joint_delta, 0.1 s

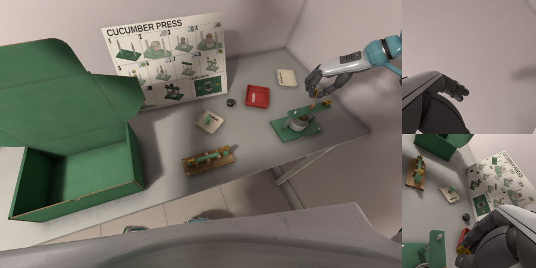R joints 34 60 -10 89 92 -87 -53, 460 -407 178, 0 0 -100, 48 88 0, 6, tips 15 36 124, 21 56 125, 4 58 125. L joints 111 12 -45 78 47 -94 35, 580 61 601, 42 -11 -90, -87 22 -44, 96, tips 15 12 123, 21 -106 124, 4 -106 125. Torso joints 339. Base. Camera 125 -8 560, 52 -6 -85, -12 -99 0

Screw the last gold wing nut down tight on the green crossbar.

R532472462498525436400494t500515494i499492497m501492496 B500500500
